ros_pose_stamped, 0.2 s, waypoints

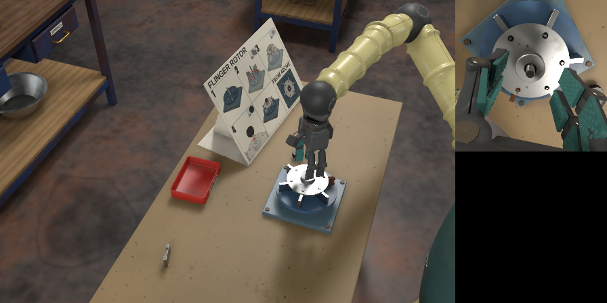R 554 -124 968, 0 0 -100, 63 -78 0, 62. Base. Camera 362 902 2030, 28 -66 -70, -93 -37 -2
pose: {position: {x: 0.5537, y: -0.1238, z: 0.9678}, orientation: {x: 0.943, y: 0.332, z: 0.001, w: 0.000}}
gripper: {position: 0.0617}
base: {forward: 0.0000, left: 0.0000, turn_left: 0.000}

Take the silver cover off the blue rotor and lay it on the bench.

pose: {position: {x: 0.5539, y: -0.1232, z: 0.9506}, orientation: {x: 0.943, y: 0.332, z: 0.001, w: 0.000}}
